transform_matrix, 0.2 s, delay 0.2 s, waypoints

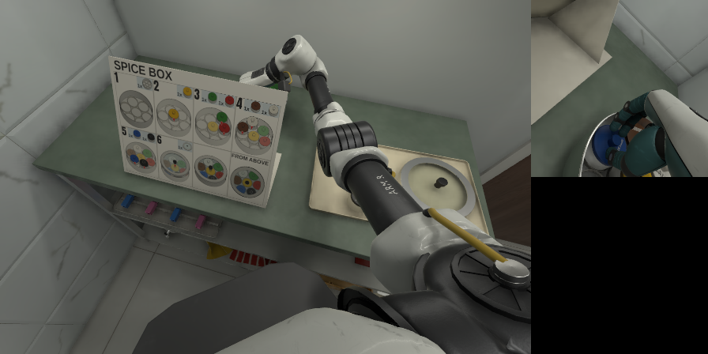R 660 -215 63, 7 12 -99, 49 86 14, 20, tips 15 29 124, 24 64 125, 6 65 126, -10 42 61, -22 40 56. Base. Camera 100 -31 591, 48 -22 -85, -37 -93 3
matrix: -0.871 0.487 0.069 0.660 0.492 0.863 0.117 -0.215 -0.002 0.136 -0.991 0.063; gripper: 0.020; thumb: 0.015 0.029 0.124; index: 0.024 0.064 0.125; middle: 0.006 0.065 0.126; ring: -0.010 0.042 0.061; little: -0.022 0.040 0.056
base: 0.000 0.000 0.000

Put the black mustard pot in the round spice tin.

matrix: -0.915 0.400 0.056 0.613 0.404 0.907 0.116 -0.235 -0.005 0.129 -0.992 0.104; gripper: 0.027; thumb: 0.015 0.025 0.125; index: 0.024 0.067 0.125; middle: 0.006 0.068 0.126; ring: -0.010 0.042 0.065; little: -0.022 0.040 0.058
base: 0.000 0.000 0.001
